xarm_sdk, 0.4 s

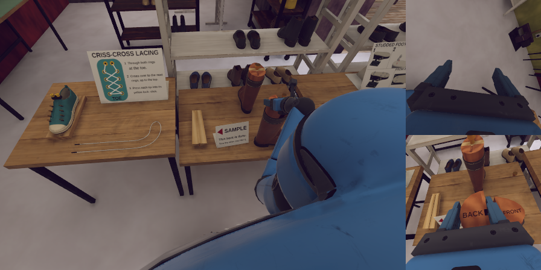R 464 -655 336, 73 -30 -61, -38 -92 -1, 56. L 200 645 269, 15 56 -82, 90 27 35, 94. Base. Head -32 54. Camera 93 -39 954, 50 -30 -81, -52 -85 0
right.set_servo_cartesian([464.2, -654.8, 336.5, -179.4, -52.3, -22.8])
right.set_gripper_position(510)
left.set_servo_cartesian([199.8, 645.4, 268.9, 156.9, -27.2, 117.8])
left.set_gripper_position(850)
base.move(0.0, 0.0, 0.0)
head.move(-31.6, 54.4)

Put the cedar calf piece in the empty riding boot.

right.set_servo_cartesian([463.0, -653.8, 306.6, -179.0, -52.2, -23.2])
right.set_gripper_position(424)
left.set_servo_cartesian([199.5, 645.9, 268.5, 156.9, -27.2, 117.8])
base.move(0.1, -0.2, 0.0)
